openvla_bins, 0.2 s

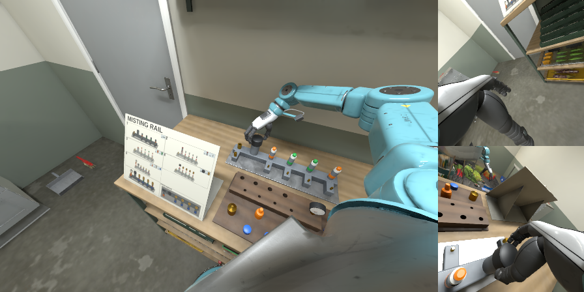R 176 -32 668, 0 70 71, -97 17 -17, 60, tips 15 9 124, 24 84 125, 7 85 125. L -399 615 357, 0 70 71, 50 62 -61, 96, tips 15 12 123, 21 -106 124, 4 -106 125. Base. Head -30 46. Camera 1439, 0 -70 -71

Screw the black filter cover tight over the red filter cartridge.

129 128 128 128 65 64 161 128 128 128 128 128 128 128 128 128 128 128 128 128 128 128 255 128 128 128 128 128 128 128 128 128 128 128 128 128 128
